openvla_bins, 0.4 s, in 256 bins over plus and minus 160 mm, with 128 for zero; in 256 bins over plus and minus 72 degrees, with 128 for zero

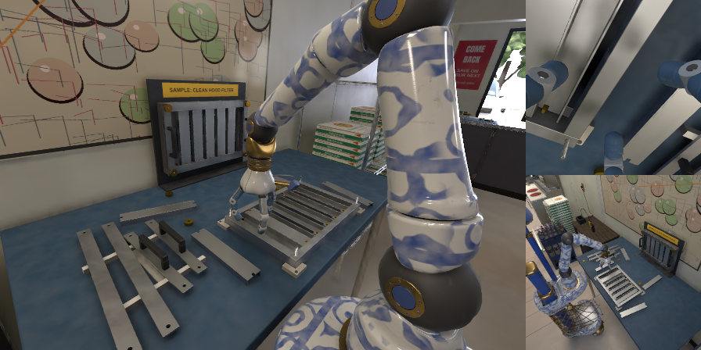R -20 119 647, -7 92 38, -66 24 -71, 77, tips 0 -47 147, 40 23 147, -40 23 146. Base. Camera 1301, 7 -92 -39

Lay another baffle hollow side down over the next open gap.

73 155 91 128 128 128 140 128 128 128 128 128 128 128 128 128 128 128 128
